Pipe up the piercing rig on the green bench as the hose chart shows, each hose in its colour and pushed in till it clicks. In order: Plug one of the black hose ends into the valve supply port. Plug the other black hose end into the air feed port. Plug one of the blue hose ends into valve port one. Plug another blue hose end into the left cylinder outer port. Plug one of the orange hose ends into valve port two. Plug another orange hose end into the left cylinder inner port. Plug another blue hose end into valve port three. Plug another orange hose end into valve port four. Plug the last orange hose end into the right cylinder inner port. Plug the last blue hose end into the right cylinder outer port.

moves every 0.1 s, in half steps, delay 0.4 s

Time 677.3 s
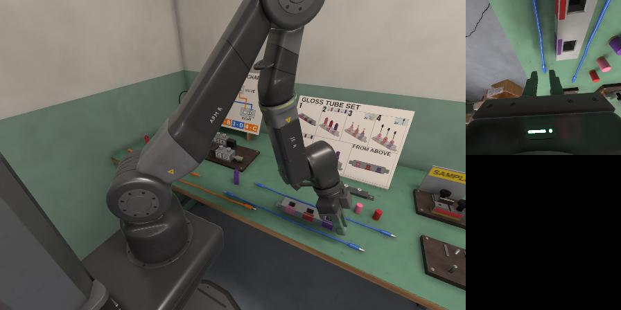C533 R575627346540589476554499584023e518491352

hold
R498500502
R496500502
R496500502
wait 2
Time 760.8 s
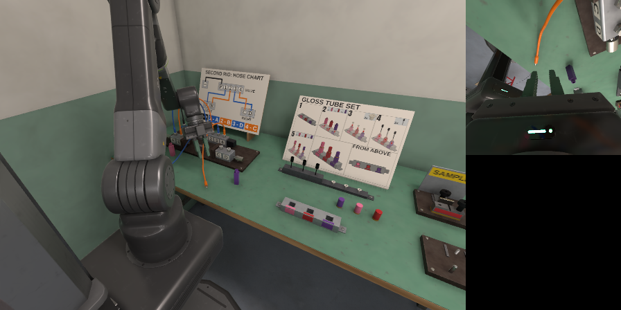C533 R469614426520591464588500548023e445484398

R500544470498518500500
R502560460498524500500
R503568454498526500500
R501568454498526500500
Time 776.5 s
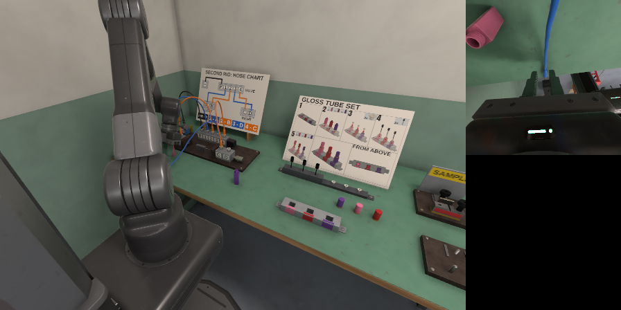C533 R421630441479592466582497443023e430497412

R498516494
R502506498502500502500
R502502498
hold
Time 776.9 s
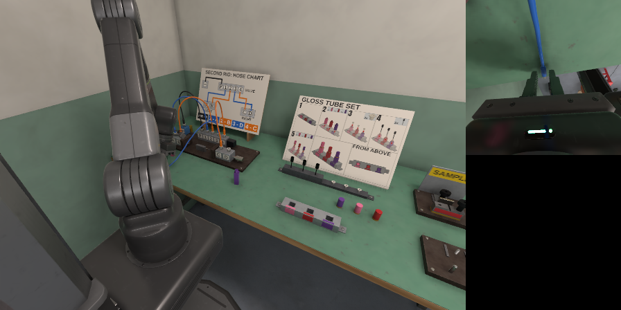C533 R418638434477593471578499437023e427498413

R500498498500500500478
hold
hold
hold
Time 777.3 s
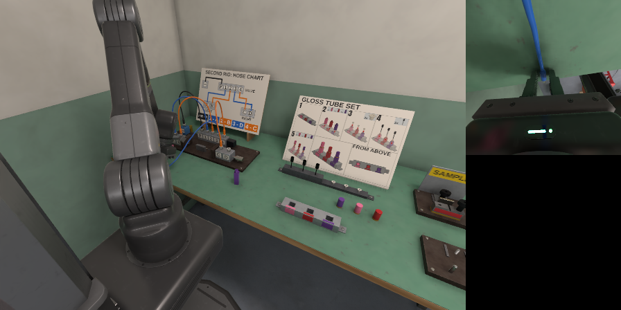C533 R418639434477593472578500437023e427499413

hold
hold
hold
hold
R500482498
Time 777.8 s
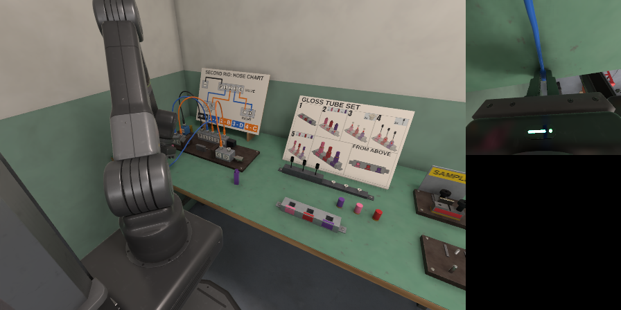C533 R417639434477593472578500437011e427499413

R502464500502498502500
R510450501515490509500
R520446505527482520500
R528448506538474530500
R533452508546468533500
R535454508550466535500
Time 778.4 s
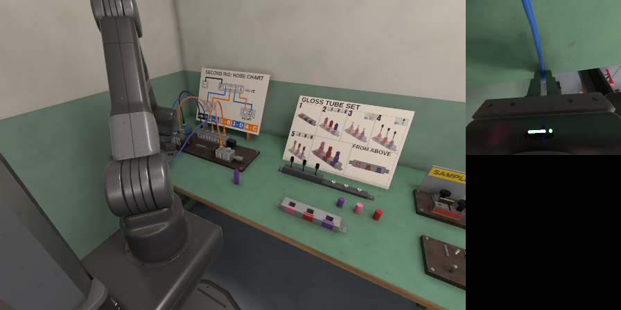C533 R418633434475593475580505440011e429494408

R538454506550466533500
R546454501552468529500
R554456493556468525500
R565460486559472514500
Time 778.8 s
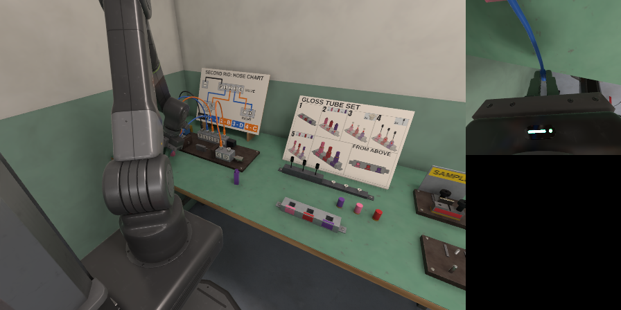C533 R424624436458591494585537461011e439486401

R577466477562476506500
R588472469564482498500
R596478466566488492500
R601482478563492486500
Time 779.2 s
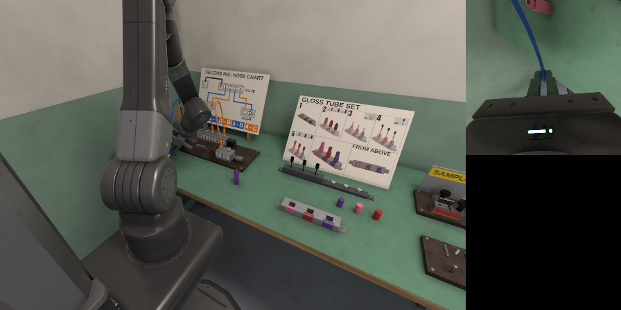C533 R434614436439578516579562501011e455481395

R604484496559492482500
R600488524551494481500
R593494550543498481500
R584498567535502482500
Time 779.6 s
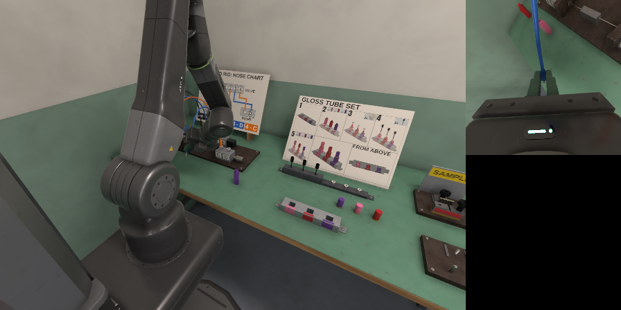C533 R457608430438562547578547541011e477480385

R579498571529504482500
R570500570525504482500
R564504562521502485500
R545520545515502489500
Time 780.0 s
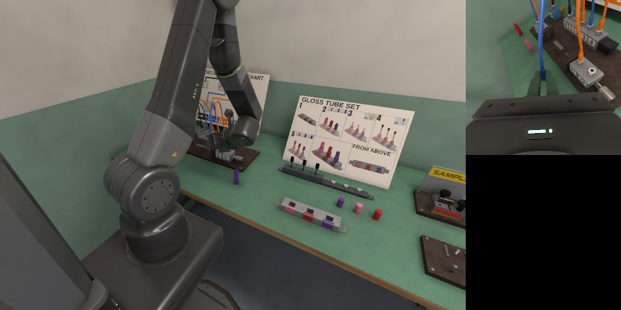C533 R478606440444551565582520554011e491485385

R524536527510502493500
R509534509
R502520500
R498508498
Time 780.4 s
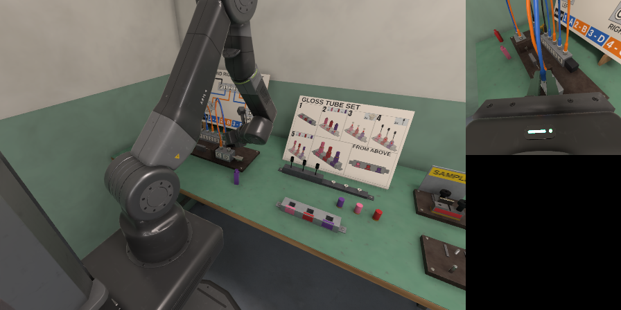C533 R491608453450546574583502555011e498492389

hold
hold
hold
hold
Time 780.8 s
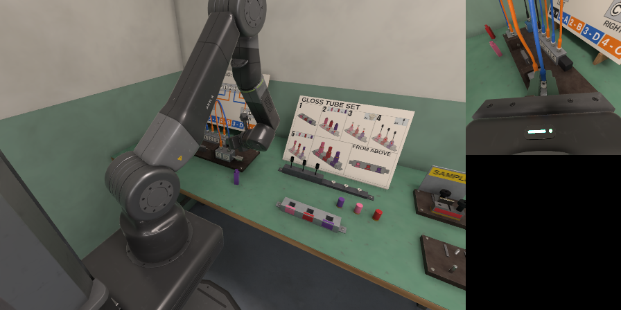C533 R493613455451545575584500555011e502496392

R496502500504500500500
R494504502506500502500
R496506500
R498508498
R498512498
R498514500
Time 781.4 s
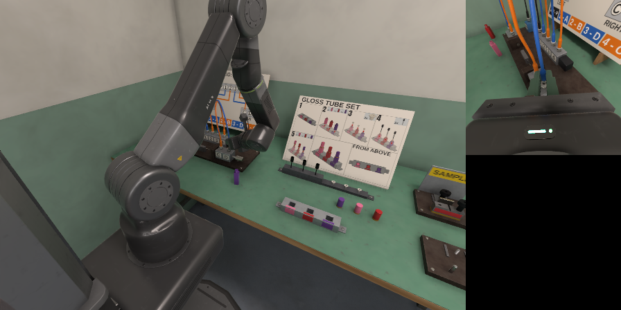C533 R492614455451544575584500555011e503498393

R500510500
hold
hold
hold
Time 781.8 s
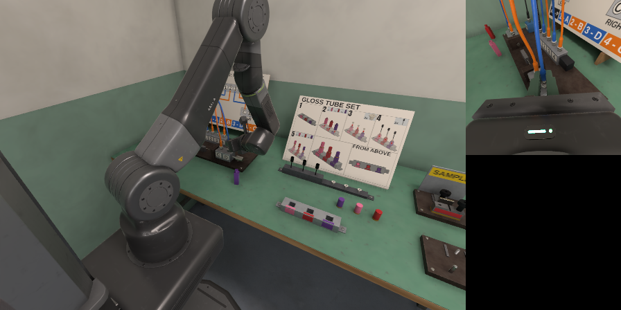C533 R492616455451543576584500555011e504499394

R498510498
R498520498
R498524500
R498526500
R498524500
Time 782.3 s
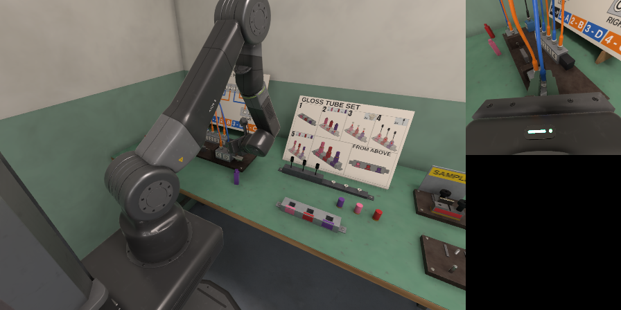C533 R492617455450542576584500555011e505501395

R498522500
R498524500
R498522500
R498514500
